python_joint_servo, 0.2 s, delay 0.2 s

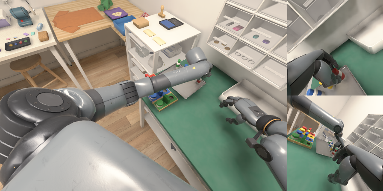R joints -1 54 -22 135 40 -46 11, 494 -144 136, 24 20 -95, 73 60 32, 44, tips 17 17 124, 26 77 125, 6 77 125, -15 77 121. L joints 45 12 -37 69 23 -55 21, 716 6 71, 9 -5 -99, -91 40 -10, 26, tips 17 -25 124, 25 -68 125, 6 -68 125, -13 -40 66. Torso joints 588. Base. Camera 111 37 610, 48 29 -83, 52 -85 0
right.servo_j([-0.022, 0.937, -0.379, 2.358, 0.699, -0.810, 0.191])
right.gripper.move(0.044)
right.move_thumb(0.017, 0.017, 0.124)
right.move_index(0.026, 0.077, 0.125)
right.move_middle(0.006, 0.077, 0.125)
right.move_ring(-0.015, 0.077, 0.121)
left.servo_j([0.780, 0.217, -0.649, 1.198, 0.399, -0.967, 0.366])
left.gripper.move(0.026)
left.move_thumb(0.017, -0.025, 0.124)
left.move_index(0.025, -0.068, 0.125)
left.move_middle(0.006, -0.068, 0.125)
left.move_ring(-0.013, -0.040, 0.066)
torso.move(0.588)
base.move(0.000, 0.000, 0.000)

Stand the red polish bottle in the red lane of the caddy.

right.move_thumb(0.017, 0.016, 0.124)
right.move_index(0.026, 0.076, 0.125)
right.move_ring(-0.015, 0.076, 0.121)
left.servo_j([0.780, 0.217, -0.648, 1.199, 0.399, -0.968, 0.366])
left.gripper.move(0.013)
left.move_thumb(0.017, -0.031, 0.124)
left.move_index(0.024, -0.060, 0.125)
left.move_middle(0.006, -0.061, 0.125)
